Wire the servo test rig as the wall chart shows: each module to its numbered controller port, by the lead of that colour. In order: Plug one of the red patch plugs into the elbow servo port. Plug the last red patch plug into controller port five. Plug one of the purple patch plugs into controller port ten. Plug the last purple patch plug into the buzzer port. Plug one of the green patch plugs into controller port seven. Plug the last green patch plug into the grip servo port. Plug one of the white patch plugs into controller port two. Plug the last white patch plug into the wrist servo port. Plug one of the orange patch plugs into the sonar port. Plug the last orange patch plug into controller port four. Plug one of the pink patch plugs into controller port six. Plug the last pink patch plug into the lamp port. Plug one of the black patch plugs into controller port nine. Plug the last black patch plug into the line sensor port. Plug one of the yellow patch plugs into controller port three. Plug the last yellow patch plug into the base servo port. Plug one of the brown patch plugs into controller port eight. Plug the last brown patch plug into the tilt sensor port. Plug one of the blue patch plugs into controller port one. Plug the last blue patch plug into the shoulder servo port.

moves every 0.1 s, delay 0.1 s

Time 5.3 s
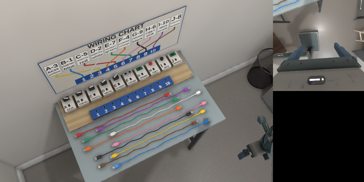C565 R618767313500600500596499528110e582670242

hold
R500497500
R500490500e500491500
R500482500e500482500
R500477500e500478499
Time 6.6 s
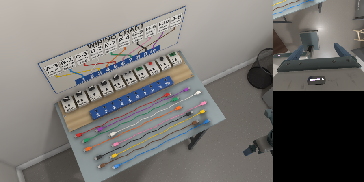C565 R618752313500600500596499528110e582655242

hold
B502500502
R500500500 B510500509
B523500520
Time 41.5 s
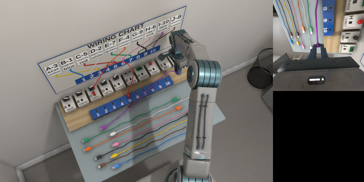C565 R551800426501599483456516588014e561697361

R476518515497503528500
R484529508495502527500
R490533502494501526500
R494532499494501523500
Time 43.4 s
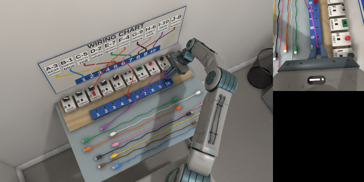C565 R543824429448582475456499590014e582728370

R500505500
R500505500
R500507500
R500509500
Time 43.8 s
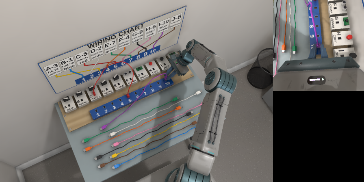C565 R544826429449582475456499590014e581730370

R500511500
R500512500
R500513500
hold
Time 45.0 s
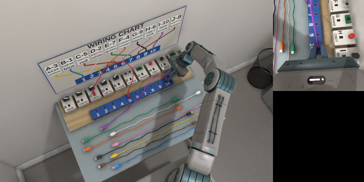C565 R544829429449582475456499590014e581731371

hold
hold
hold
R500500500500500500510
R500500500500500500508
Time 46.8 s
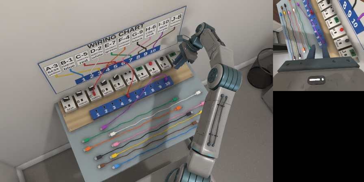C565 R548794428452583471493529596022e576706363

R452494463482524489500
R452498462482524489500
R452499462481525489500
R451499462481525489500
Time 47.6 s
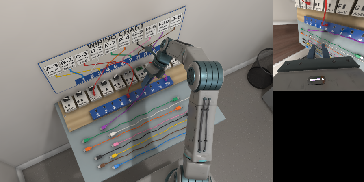C565 R506791395454579461565561546022e551687354

R451499462482524489500
R452498462482524489500
R451499463482524489500
R451501464482525489500
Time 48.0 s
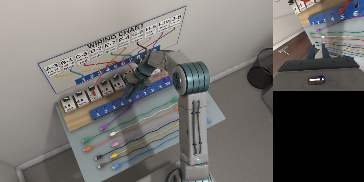C565 R485791379452576457583555503022e539683349

R451505464482525489500
R456514467482524490500
R465531474482524490500
R476546483482525489500
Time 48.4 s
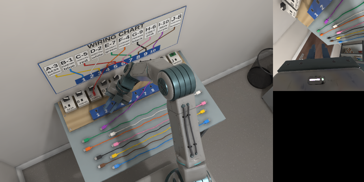C565 R464795364447572455584536460022e528685349

R489555492482525489500
R497556498483523490500
R501549501485520491500
R501539501489516493500
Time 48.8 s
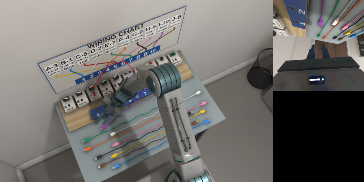C565 R460818361443569455567508426022e523701359

R500528501495508497500
R500518500
R500508500500500500500
hold
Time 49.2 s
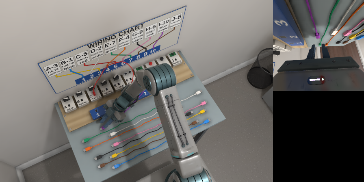C565 R460829361441568456559500419022e522709363

hold
hold
hold
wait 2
R501506501499499502500
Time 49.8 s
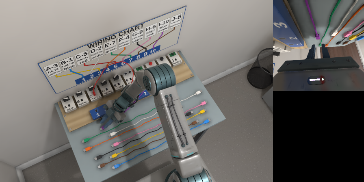C565 R460829361441568456559500419022e522708363

R501512502497498504500
R501515502496497505500
R501513501496496506500
R501511500496497505500
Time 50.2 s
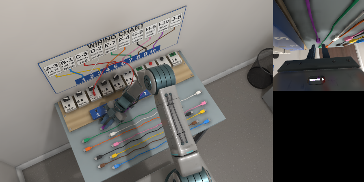C565 R460834362439562451563500422022e523717367

R500509499497498504500
R500505499498499503500
hold
R500500500500500500500
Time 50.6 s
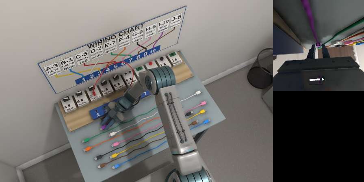C565 R460837362437557447564500423022e524722369

hold
R500500500500500500478
hold
hold
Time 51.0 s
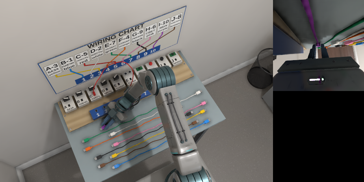C565 R460837362437557447564500423014e524722369

hold
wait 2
R500489500
R500478501501500499500
R501467501503500496500
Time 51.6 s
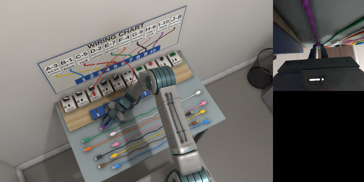C565 R460834362437557448564500423014e525718368

R501459501505501492500
R501452501507501489500
R502448500508501488500
R503446502508502488500
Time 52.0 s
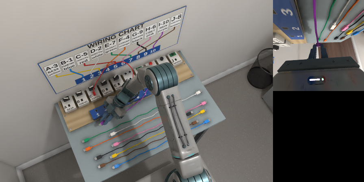C565 R461815362444569454563499422014e522695354

R504446504508502488500
R509448510508501488500
R517453517508501488500
R527466529508502488500
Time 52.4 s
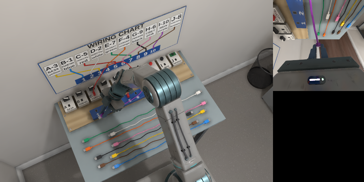C565 R464793365457583465560498420014e521676335

R535479538508502487500
R539491542508501487500
R540497544509501488500
R542501544509502488500
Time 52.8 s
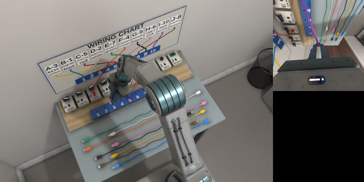C565 R479785381472593476558497418014e522674333

R542502545508502487500
R542502544508502487500
R542502544509502488500
R542501544509501488500
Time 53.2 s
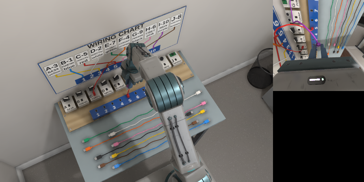C565 R497785400489599489554496416014e521678337

R542501545509501487500
R541500545509502487500
R542500544509502488500
R543500544509502488500
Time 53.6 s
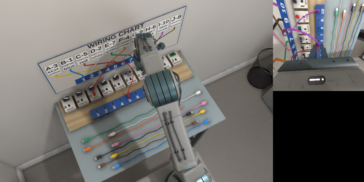C565 R515785419507600501552497414014e520684343

R542501544509502488500
R540505544509501487500
R539511543509501487500
R532524538509502488500
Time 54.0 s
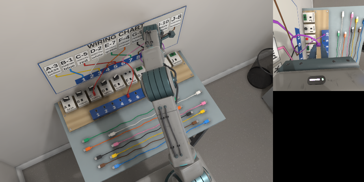C565 R533786438525596513549499413014e518694352

R524537532509502488500
R513547521509501487500
R504552512508501488500
R499550506508501489500
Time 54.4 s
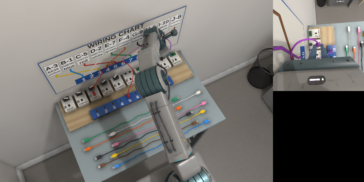C565 R542802450543587523547501412014e510712359

R500544504507501491500
R500534502504501495500
R500524500
R500513499
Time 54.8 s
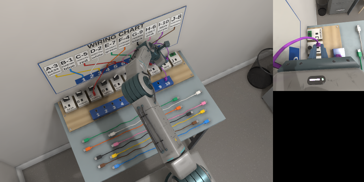C565 R542819452552580529545503411014e503725361

hold
hold
hold
hold
hold
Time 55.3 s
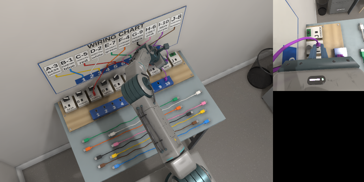C565 R542821451552581529545503411014e503726361

hold
R498504503500500499500
R496509506
R497510505500500499500
R499508502
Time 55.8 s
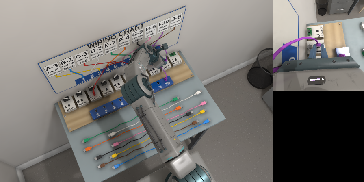C565 R541824453552580530546504411014e503729362

R499507500
R499506500
R500505500
R500505501
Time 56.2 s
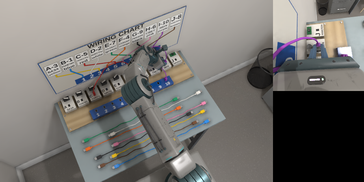C565 R541826453552580530546503411014e502731362

hold
hold
hold
hold
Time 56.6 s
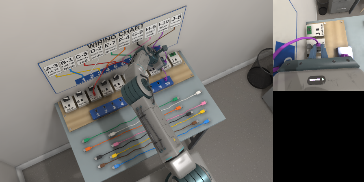C565 R541826453552580530546503411014e503732362

R500506501
R500511501
R500514501
R500514501
